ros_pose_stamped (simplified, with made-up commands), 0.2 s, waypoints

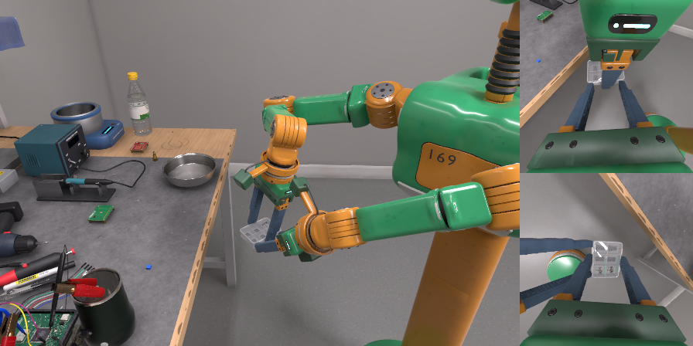R 332 -267 67, 11 -18 -98, -12 -98 17, 52. L 337 -228 61, -9 -75 -65, -99 11 0, 47. Camera 715 166 545, -57 -64 -51, -75 67 -1
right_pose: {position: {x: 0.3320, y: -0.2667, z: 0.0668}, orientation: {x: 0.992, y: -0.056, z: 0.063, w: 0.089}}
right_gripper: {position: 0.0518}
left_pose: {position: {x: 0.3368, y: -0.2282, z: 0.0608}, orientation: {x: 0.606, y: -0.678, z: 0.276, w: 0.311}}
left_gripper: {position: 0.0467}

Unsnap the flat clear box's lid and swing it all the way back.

right_pose: {position: {x: 0.3321, y: -0.2661, z: 0.0631}, orientation: {x: 0.992, y: -0.053, z: 0.061, w: 0.092}}
right_gripper: {position: 0.0422}
left_pose: {position: {x: 0.3360, y: -0.2301, z: 0.0702}, orientation: {x: 0.603, y: -0.677, z: 0.278, w: 0.319}}
left_gripper: {position: 0.0369}
